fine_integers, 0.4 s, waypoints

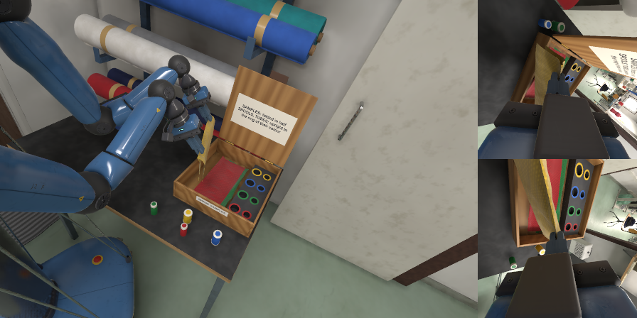R 511 110 222, 53 -21 -82, 76 -30 57, 2. L 587 296 221, 53 -21 -82, 76 -30 57, 2. Base. Camera 333 -457 753, 38 64 -67, 92 -32 22
51134,11043,22207,21508,14633,4627,218,58664,29608,22106,21489,14616,4553,214,0,0,0

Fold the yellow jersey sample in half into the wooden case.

51089,11120,22220,21501,14615,4622,0,58622,29695,22109,21479,14598,4558,0,-1178,-217,-1222
